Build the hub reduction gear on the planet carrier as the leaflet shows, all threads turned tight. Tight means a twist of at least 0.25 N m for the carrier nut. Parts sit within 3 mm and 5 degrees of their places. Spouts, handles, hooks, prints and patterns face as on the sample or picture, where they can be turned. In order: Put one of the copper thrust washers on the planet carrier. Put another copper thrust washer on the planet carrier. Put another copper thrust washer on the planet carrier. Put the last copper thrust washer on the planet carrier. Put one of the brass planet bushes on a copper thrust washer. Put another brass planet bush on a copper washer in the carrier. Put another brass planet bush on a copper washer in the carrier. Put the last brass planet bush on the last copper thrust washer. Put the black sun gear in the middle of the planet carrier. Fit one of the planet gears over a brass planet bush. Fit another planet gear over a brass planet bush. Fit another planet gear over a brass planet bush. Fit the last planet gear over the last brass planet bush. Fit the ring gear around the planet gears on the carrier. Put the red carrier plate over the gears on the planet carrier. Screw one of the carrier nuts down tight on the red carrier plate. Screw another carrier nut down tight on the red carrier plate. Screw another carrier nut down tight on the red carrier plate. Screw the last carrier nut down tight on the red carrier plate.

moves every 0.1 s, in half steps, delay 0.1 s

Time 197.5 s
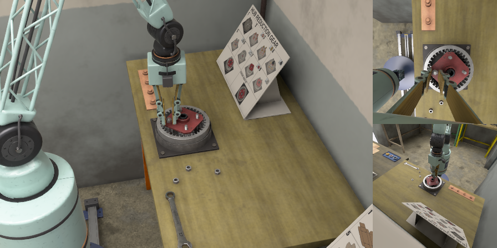C541 R482759564500600500599500510023e434571534

R500500500500500500500
hold
hold
R498500501500502500485
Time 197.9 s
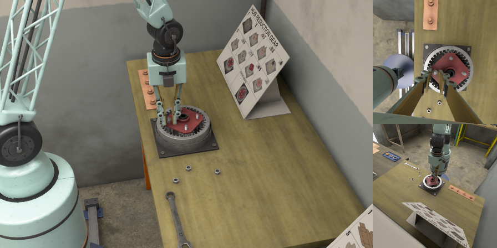C541 R482759564500600500599500512023e433571534

hold
R500500500
hold
hold
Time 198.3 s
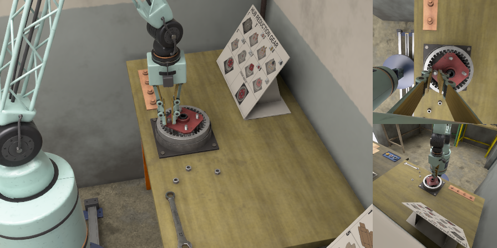C541 R482759564500600500599500511019e433571534

hold
hold
hold
R500500500500512500500
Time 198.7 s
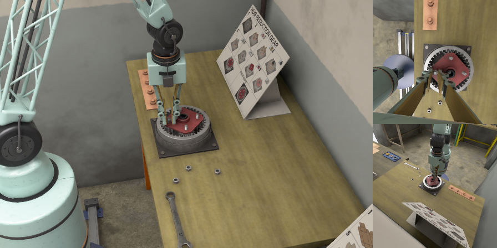C541 R482759564500600500599500511017e433571534

R498500501500542500500
R496500501500568500500
R496500501500576500500
R496500501500578500500
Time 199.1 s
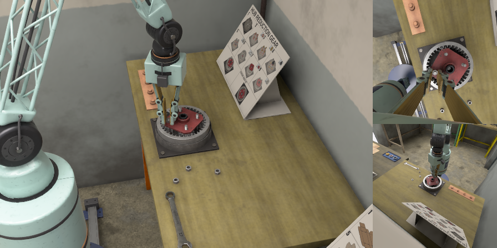C541 R482759564500600500597500474016e433571534

R497500503500578500500
R497500503500576500500
R497500503500576500500
R499500503500576500500
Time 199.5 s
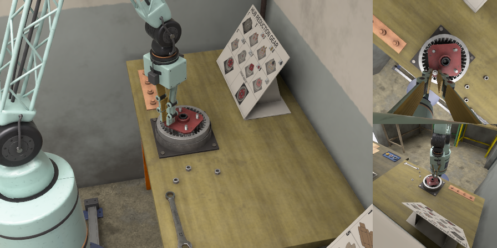C541 R481759564500600500566500425016e433571534

R499500503500578500500
R500500504500578500500
R500500504502576499500
R500500504500576500500
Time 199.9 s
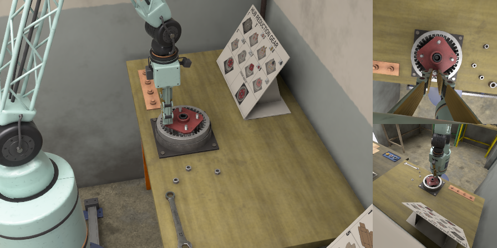C541 R481759565500600500512500401016e433571535

R501500504500578500500
R501500504502578499500
R501500504500578500500
R501500504500578500500
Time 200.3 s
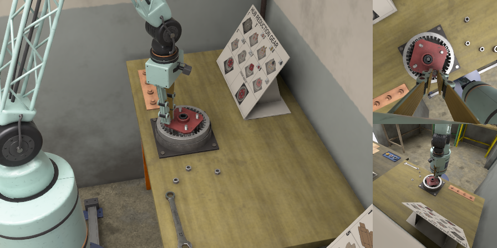C541 R481759566500600500453500411016e433571535

R503500503499580498500
R503500503499580498500
R503500501500580500500
R503500501500580500500
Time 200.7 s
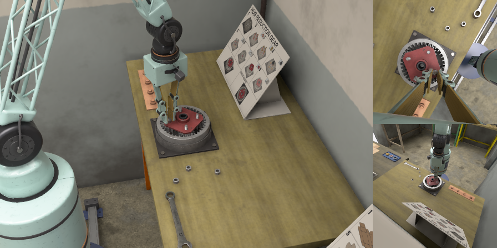C541 R482759566500600500411500455016e433572535

R503500501500560500500
R500500500500526500500
R500500500
R500500500500500500500
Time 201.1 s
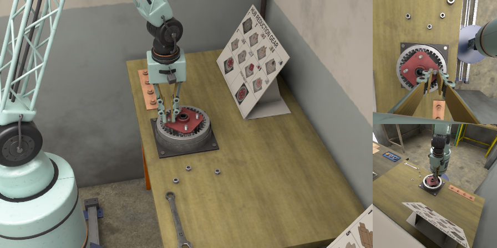C541 R482759567500600500401500488016e434572535

R500500500500500500510
R500500500500500500506
hold
hold
hold
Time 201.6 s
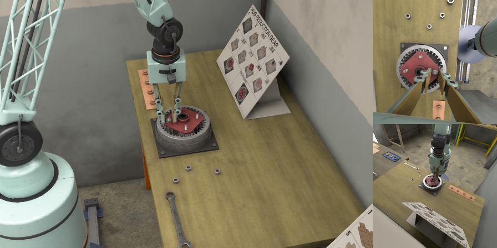C541 R482759567500600500401500488023e434572535

R498500501500478500500
R497500503500444500500
R494500502500424500500
R494500500500418500500
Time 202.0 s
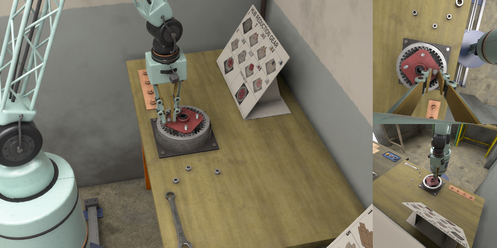C541 R482759567500600500405500469023e433572536

R495498498500420500500
R496500495500422500500
R496500495500422500500
R498500494500422500500
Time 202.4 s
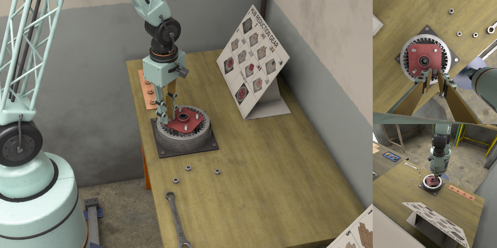C541 R481759566500600500441500419023e432571535

R498500494500424500500
R500500496500424500500
R500500496500422500500
R500500494500422500500
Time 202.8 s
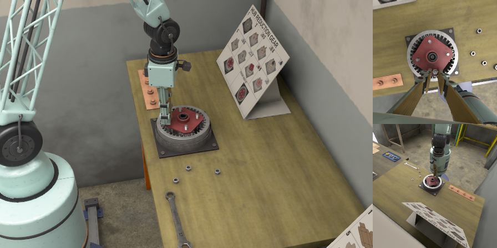C541 R480759565500600500497500400023e432571535

R502500495500424500500
R502500495500424500500
R502500495498422501500
R503500497497422499500
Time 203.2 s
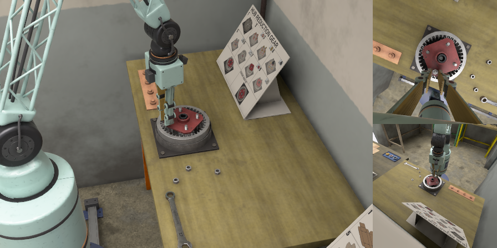C541 R480759564500600501553501416023e432571534

R506500498500424500500
R506500498500424500500
R506500498500422500500
R503500501500422500500
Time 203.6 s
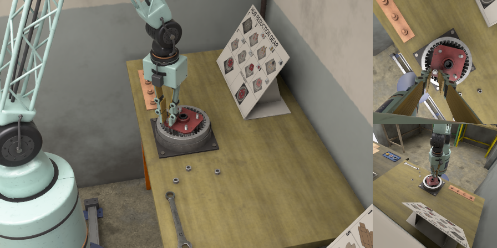C541 R482759563500600500592500460023e433571534

R505500502500424500500
R503500503500450500500
hold
hold
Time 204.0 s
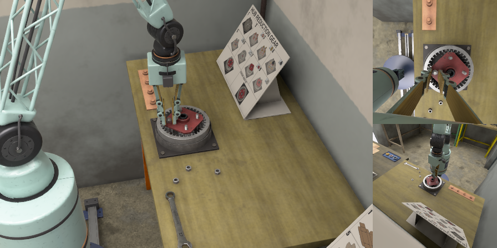C541 R482759564500600500599500511023e434571534

hold
R500500500500500500486
hold
hold
hold
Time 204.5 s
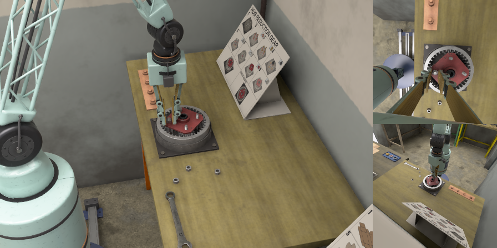C541 R482759564500600500599500512019e434571534

hold
hold
hold
hold
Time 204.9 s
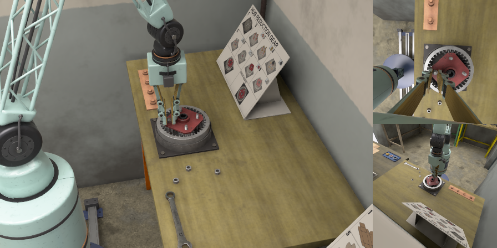C541 R482759564500600500599500512016e434571534

R498500501500516500500
R498500501500546500500
R496500501500568500500
R496500501500576500500
